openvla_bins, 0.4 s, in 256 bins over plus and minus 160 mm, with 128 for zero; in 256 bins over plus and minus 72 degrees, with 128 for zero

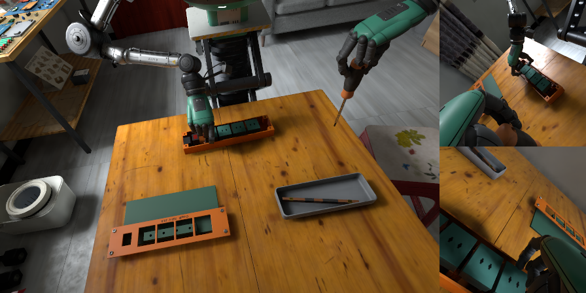R -31 -35 725, 10 65 75, 18 73 -66, 24, tips 16 20 106, 16 74 107, 6 45 63, -10 42 57, -22 41 51. L 306 -174 507, 7 67 74, 100 -5 -5, 24, tips 14 -27 124, 23 -65 125, 6 -67 126, -10 -43 56, -21 -38 54. Base. Camera 1237, -10 -64 -77

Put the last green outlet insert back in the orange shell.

128 128 128 128 129 127 62 127 122 129 127 134 130 128 128 128 128 128 128 128 128 128 128 128 128 128 128 128 25 128 128 128 128 128 128 128 128 128 128 128 128 128 128 128 128 128 128
